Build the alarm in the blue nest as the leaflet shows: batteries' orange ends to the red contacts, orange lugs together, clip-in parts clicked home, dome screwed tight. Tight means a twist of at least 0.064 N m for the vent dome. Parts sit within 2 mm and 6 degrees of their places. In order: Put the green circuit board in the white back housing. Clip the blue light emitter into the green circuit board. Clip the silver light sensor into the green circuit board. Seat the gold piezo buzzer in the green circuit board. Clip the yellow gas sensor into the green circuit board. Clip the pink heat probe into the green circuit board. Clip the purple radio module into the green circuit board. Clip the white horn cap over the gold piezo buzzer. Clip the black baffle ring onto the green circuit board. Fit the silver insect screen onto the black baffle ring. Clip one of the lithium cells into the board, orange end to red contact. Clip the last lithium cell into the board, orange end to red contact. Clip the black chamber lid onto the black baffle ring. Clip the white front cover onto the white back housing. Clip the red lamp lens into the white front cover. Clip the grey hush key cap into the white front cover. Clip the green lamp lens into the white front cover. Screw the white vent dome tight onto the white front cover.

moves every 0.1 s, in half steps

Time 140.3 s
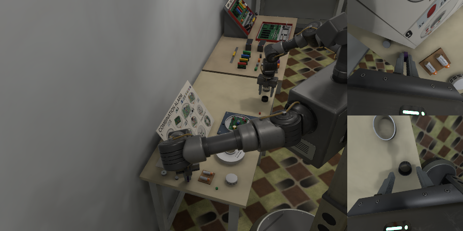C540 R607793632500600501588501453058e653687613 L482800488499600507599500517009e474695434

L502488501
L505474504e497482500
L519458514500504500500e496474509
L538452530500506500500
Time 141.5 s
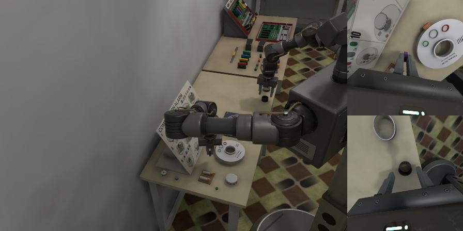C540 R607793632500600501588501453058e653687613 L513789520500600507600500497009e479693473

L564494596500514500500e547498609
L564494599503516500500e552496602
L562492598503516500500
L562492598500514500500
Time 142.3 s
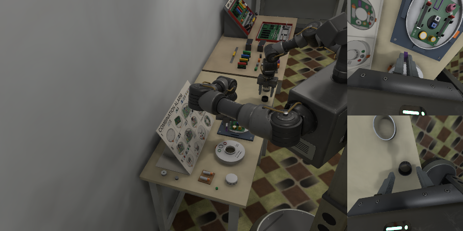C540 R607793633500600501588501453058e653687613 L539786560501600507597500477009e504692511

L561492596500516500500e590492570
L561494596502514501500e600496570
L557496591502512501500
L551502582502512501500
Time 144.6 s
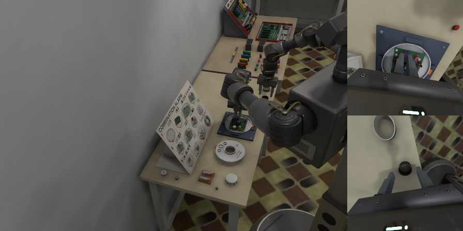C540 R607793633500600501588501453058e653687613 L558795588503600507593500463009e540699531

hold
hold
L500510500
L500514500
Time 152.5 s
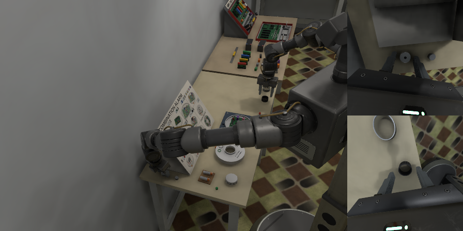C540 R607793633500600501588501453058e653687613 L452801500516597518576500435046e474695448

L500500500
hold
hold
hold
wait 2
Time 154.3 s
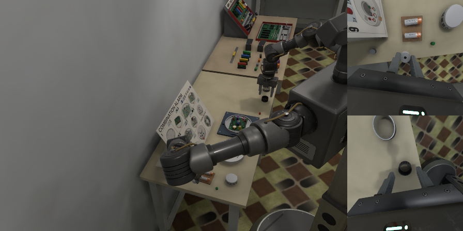C540 R607793632500600501588501453058e653687613 L493789477515597518574501433027e478687414

L610494523500522497500
L601494549500528500500e480506582
L587494574500532500500
L577494588500534500500
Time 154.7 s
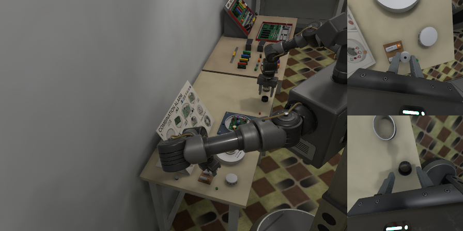C540 R607793632500600501588501453058e653687613 L513787488519597514559501419027e474689428

L570496593498536499500
L568496594500538500500
L562496598500538500500e515504645
L561496599501540498500e525498639
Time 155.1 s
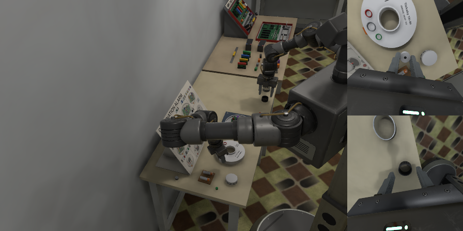C540 R606793632500600501588501453058e653687613 L526787507522597508536500407027e475691457

L556496603501542498500e536496638
L552498602500542500500e545496632
L546498603500544500500e552492625
L544496606502546501500
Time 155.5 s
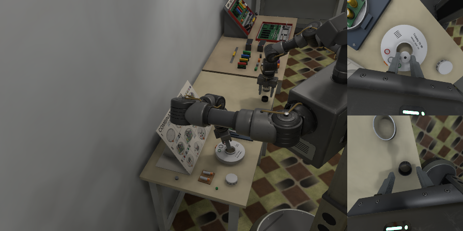C540 R607793633500600501588501453058e653687613 L537786529524597501505499400027e483689484

L540496608502546501500
L537498609502546501500
L535498608500548500500
L535498605500546500500
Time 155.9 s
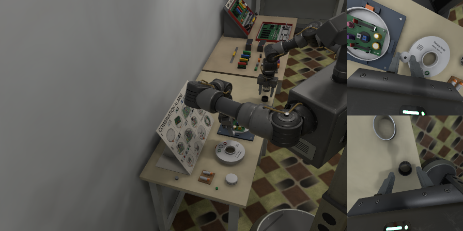C540 R607793633500600501588501453058e653687613 L544786551523597493472500404027e499688507

L531500600502544501500
L528502587502538501500
L521512570502530501500
L515520551502522501500
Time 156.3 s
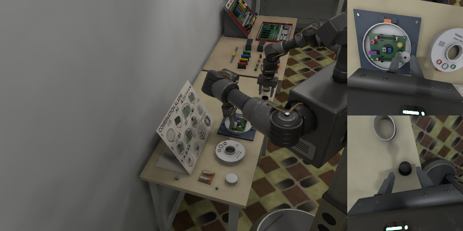C540 R607793633499600501588501453058e653687613 L550788567520597487449499414027e519688523

L507524528500512500500
L502520511
L499512502
L498504499502500501500
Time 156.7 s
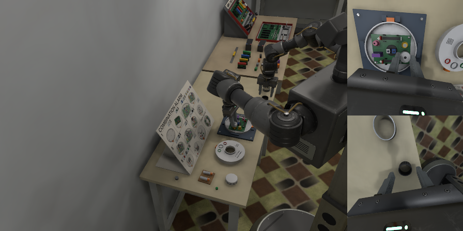C540 R607793633500600501588501453058e653687613 L550791570520597487446500416027e525691526

hold
hold
hold
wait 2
L500506497
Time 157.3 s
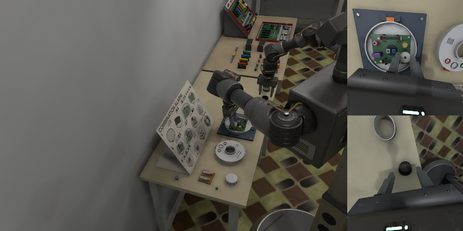C540 R607793633500600501588501453058e653687613 L550791570520597487446500416027e525691526

L500510497500502500500
L498512499
L500508500
L500508500
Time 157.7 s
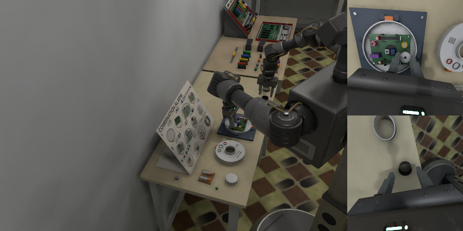C540 R607793633500600501588501453058e653687613 L550793570519597487445500417027e526692526

L500508500
L500510500
L500510500
L500514500
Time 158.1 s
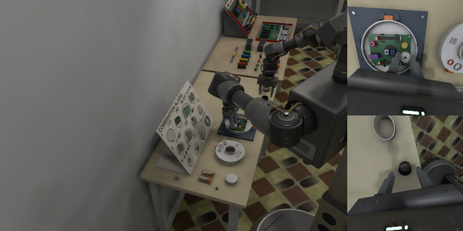C540 R607793632499600501588501453058e653687613 L550794570520597487445500416027e526693526

L500512500
hold
hold
hold
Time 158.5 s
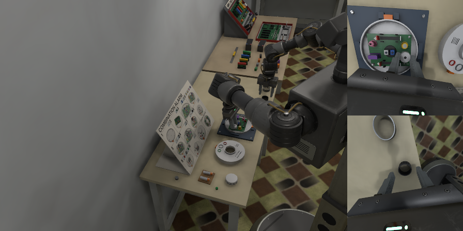C540 R607793632499600501588501453058e653687613 L550795570519597487445500416027e527694526

hold
hold
L500510500
L501512498
L501516498
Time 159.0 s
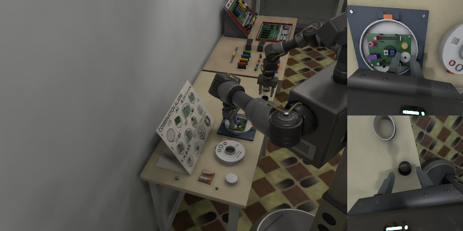C540 R607793632499600501588501453058e653687613 L550795570519597487445500416027e527694526

L501518498
hold
L501516498
L500508500
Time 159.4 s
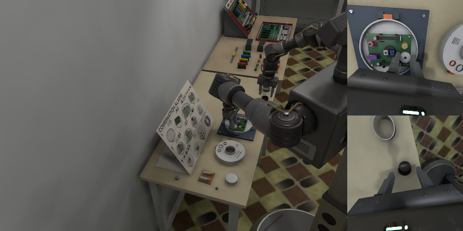C540 R607793632499600501588501453058e653687613 L550796570519597487445500416027e527695526

L500500500
L500496500
L500494500
hold
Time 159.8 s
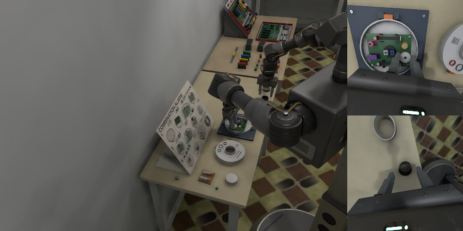C540 R607793633500600500588501453058e653687613 L550795570519597487445500417027e526694526

hold
L498498499
hold
L500498500
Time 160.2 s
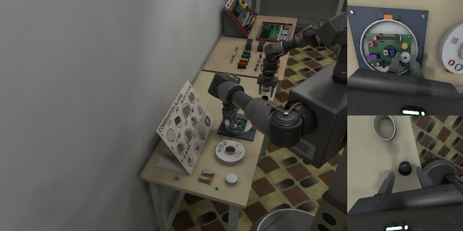C540 R607793633500600501588501453058e653687613 L550795570519597487445500417027e526694526

hold
hold
hold
R498506499
R497514498498500499500
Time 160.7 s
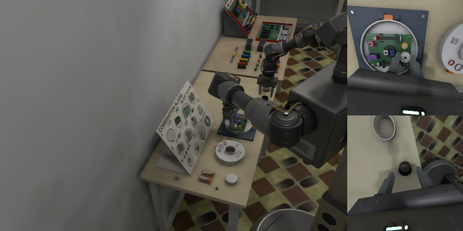C540 R606794632500600500588501453058e653687613 L550795570519597487445500417027e526694526

R498524496 L500504500
R498530496 L500508500
R498524499 L500508500
R500516500 L500504500
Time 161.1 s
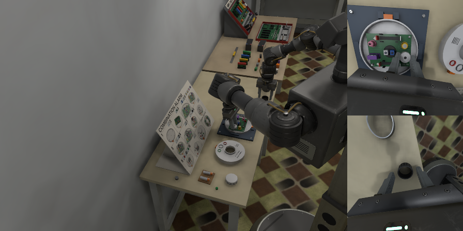C540 R606799632500600500588500453058e651691612 L550796570519597487445500417027e527694526

L500504500
hold
hold
R499500502500500500472 L500504500500500500510
L500504500500500500506
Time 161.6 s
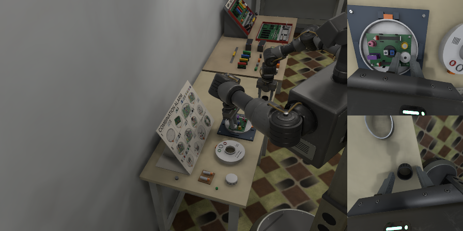C540 R606799632500600500588500453058e651692612 L550796570519597487445500417027e527695526

hold
hold
hold
hold
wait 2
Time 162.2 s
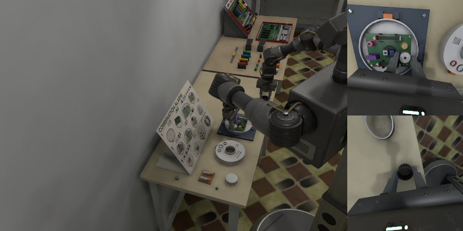C540 R606799632500600500588500453039e651692612 L550796570519597487445500417033e527695526

R500490497 L500490500
R496478495 L500478497
R485462484 L494458488500504500500e477458491
R470456466 L484450474502512501500
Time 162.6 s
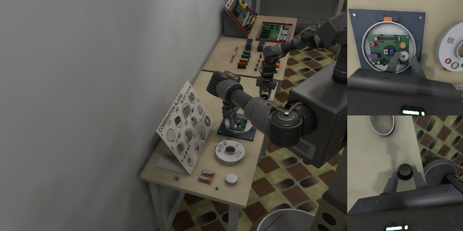C540 R604794630500600500588500453039e651689613 L549791568519597487443500418033e525691526

R450462443 L467460446503526502500
R434476427 L453484421505538504500
R426484419 L444498407505546504500
R426484419e440494481 L442504406505548504535
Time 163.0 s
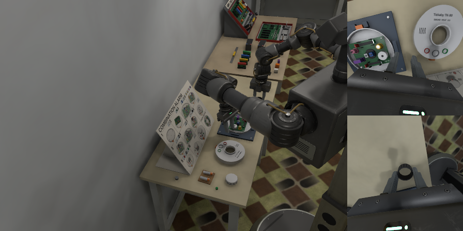C540 R591789615500600500588500453039e644686611 L540787553512598486423501436033e512682519

R427486420e433492476 L445504405506548505500e431484445
R427484420 L445506405506546505500e433494439
R429484418 L447506407506546505500e433502436
R427484417 L445506405505546504500e435508430
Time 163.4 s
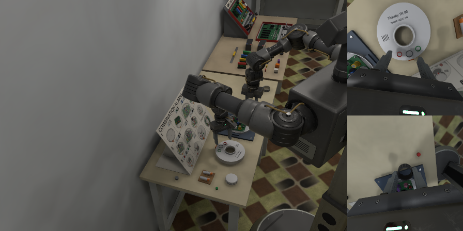C540 R576786599500600500588500453039e630684605 L529789534505599488406500465068e498680506

R427486420 L445506406506548502500e432518416
R428484423 L444504410507548500500e436514411
R433490426 L447506407507548500500e438522398
R443496436 L448506408507546500500e445516395
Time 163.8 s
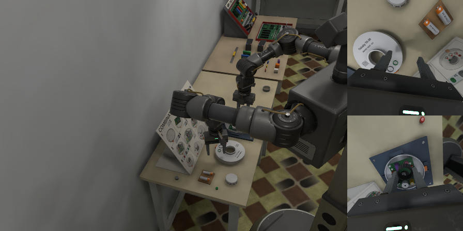C540 R562784584500600500588500453039e616685597 L518789515501600492400501498068e485683488

R457508451 L448504408507546500500e447516382
R472526467 L449506411507544500500e455520375
R486526485 L455504420506542499500e464512382
R495522494 L460506429506536499500e475500398
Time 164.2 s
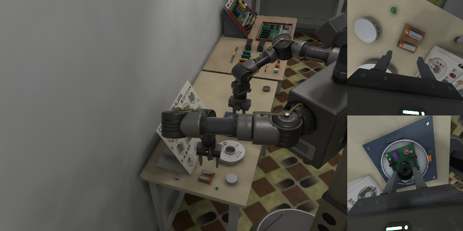C540 R557788577500600500588500453039e609688591 L508791497499600498404500529068e476687464

R500510500 L468506442504530498500e487500419
L476508455503522500500e492512430
L486508472503514500500e497514450
L492510484501508498500e499518467
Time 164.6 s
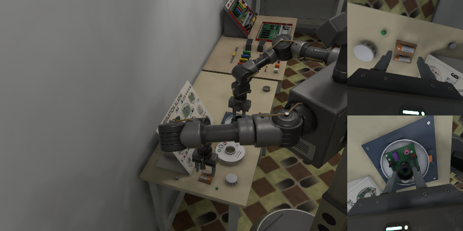C540 R557788577500600500588500453039e608689590 L503792489500600500409500542068e474688449

L495506496
hold
hold
hold
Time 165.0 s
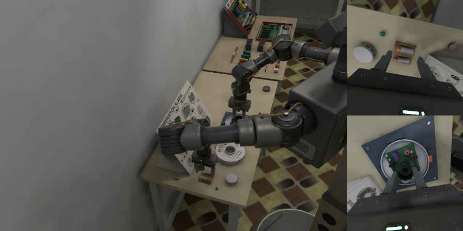C540 R557789578500600500588500453039e608689590 L503793489501600500409501542068e474689447

hold
R502506501
R500510503
R500512503
R500508500
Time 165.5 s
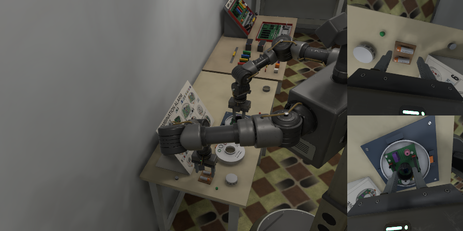C540 R557790578500600500588500453039e608690590 L503793489500600500409500542068e474689447

R501508498
R501510498503498500500
R500512500
R500510500500500500500
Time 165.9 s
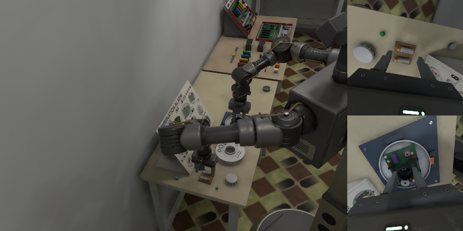C540 R557792578500600501589500453039e608692589 L503793489500600500409500542068e474689447

R500510500
R500510500
R500512500
R500510500
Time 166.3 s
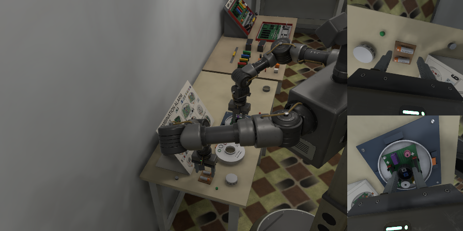C540 R557794578500600500588500453039e608693589 L503793489500600500409500542068e474689447

R500506500
hold
hold
R500510500
R500514500
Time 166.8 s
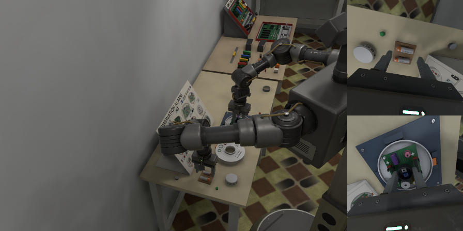C540 R557795578500600500588500453039e608694589 L503793489500600500409500542068e474689447

R501518498
R502522501
hold
R503518500
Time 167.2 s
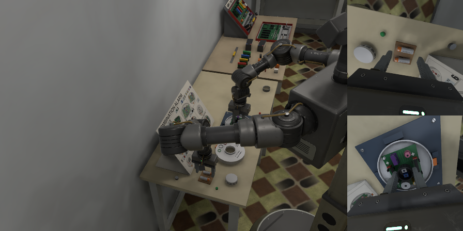C540 R557795578500600500588500453039e608694589 L503793489500600500409500542068e474689447

R503508500
R503498500
R503494500
R500492500
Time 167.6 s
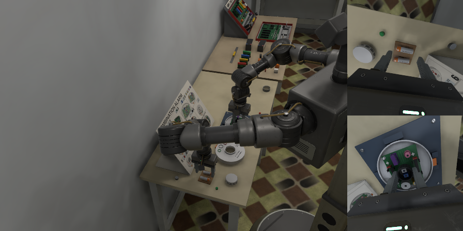C540 R557795578500600500588500453039e608694589 L503793489501600500409501542068e474689447

R500492500
hold
hold
hold
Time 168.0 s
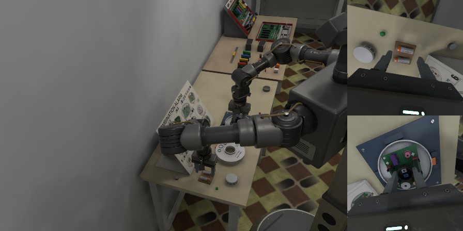C540 R557794578500600500588500453039e608693589 L503793489500600500409500542068e474689447

hold
hold
hold
R500504500
R500508500
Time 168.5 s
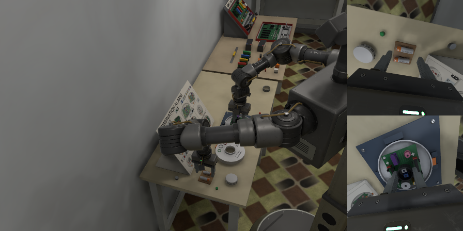C540 R557795578500600500588500453039e608694589 L503793489500600500409500542068e474689447

R501508498
R500504500500500500512
hold
hold
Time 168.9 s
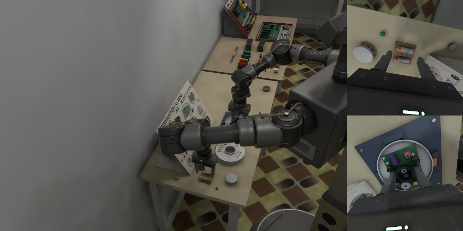C540 R557796578500600500588500453051e608694589 L503793489500600500409500542068e474689447

hold
hold
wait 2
R500490500
R502476501
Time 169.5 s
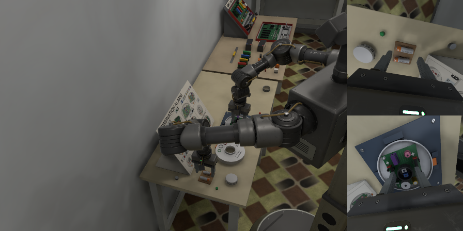C540 R557794578500600500588500453051e608694589 L503793489500600500409501542068e474689447

R509458511
R520450527
R540462554
R556486576
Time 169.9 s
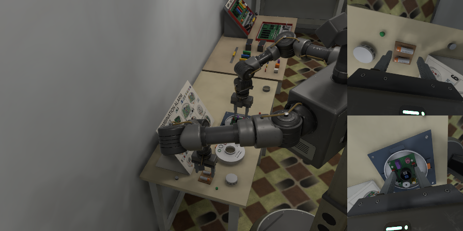C540 R562786585500600500588500453051e613688594 L503793489501600500409500542068e474689447

R566502590e567486547
R566506593500500500513e564486542
R566504590
R566504590
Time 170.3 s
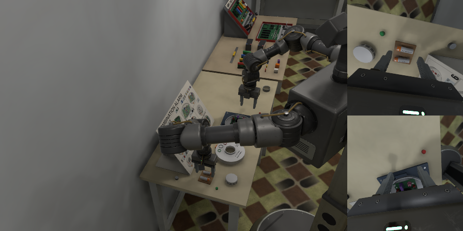C540 R576787604500600500588500453064e626685603 L503793489500600500409501542068e474689447

R564504589
R564506589
R564504592
R566506590
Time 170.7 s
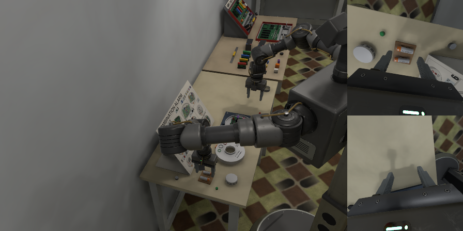C540 R589788622500600500588500453064e637686609 L503793489500600500409500542068e474689447

R566504590
R564504589
R566504590
R562506588
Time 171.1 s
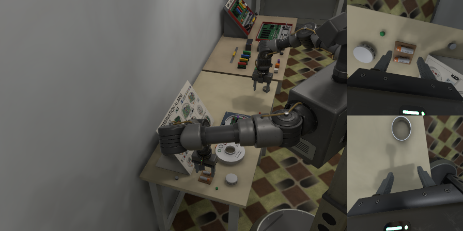C540 R602789641500600500588500453064e645687611 L503793489500600500409500542068e474689447

R559506582
R553504573
R544506559e500530497
R531510545
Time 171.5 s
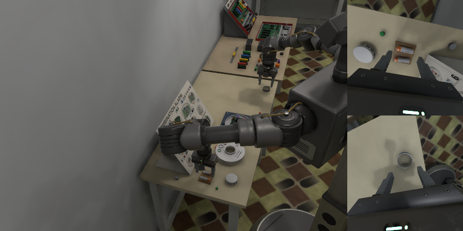C540 R612790655500600500588500453064e647691611 L503793489500600500409500542068e474689447

R520516527
R509514514
hold
hold
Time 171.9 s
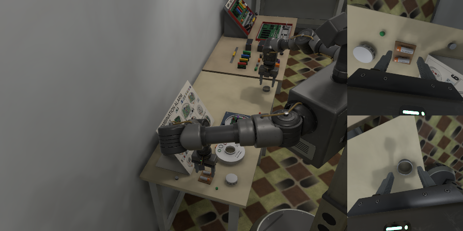C540 R614793657500600500588500453064e645695610 L503793489500600500409500542068e474689447

R500500500
hold
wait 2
R500506500
R500514503
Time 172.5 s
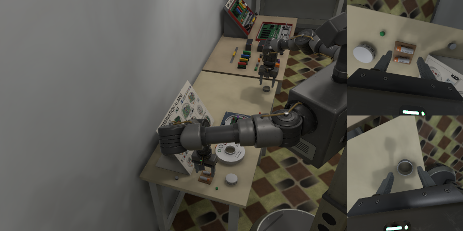C540 R614794658500600501588500453064e645695610 L503793489500600500409500542068e474689447

R500524503
R502530501
R502524501
R500516500
